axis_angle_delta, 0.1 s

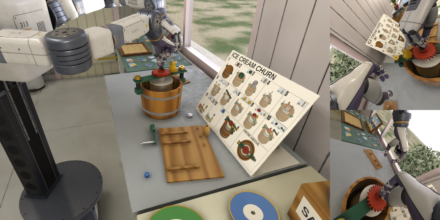R 567 140 1003, 1 1 -100, 33 94 1, 0, tips 15 46 123, 23 49 125, 6 47 123, -10 40 61, -21 40 55. L 589 318 1013, 0 0 -100, -91 41 0, 34, tips 15 -22 124, 24 -71 125, 6 -71 126, -10 -40 66, -22 -39 59. Base. Camera 724 -757 1341, -13 84 -53, 99 15 0

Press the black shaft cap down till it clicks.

right position: 0.2 0.0 -1.5; rotation: -0.82 0.58 0.00 0.5; gripper: 0.1; thumb: 0.4 2.3 -1.1; index: -0.3 -1.2 -0.6; middle: -0.1 -0.8 -0.5; ring: 0.0 0.0 -0.2; little: 0.0 0.0 -0.2
left position: 0.2 0.1 -0.2; rotation: -0.41 0.91 0.01 0.1; gripper: 3.4; thumb: 0.0 0.0 0.0; index: 0.0 0.0 0.0; middle: 0.0 0.0 0.0; ring: 0.0 0.0 0.0; little: 0.0 0.0 -0.1
base: 0.0 0.0 0.0
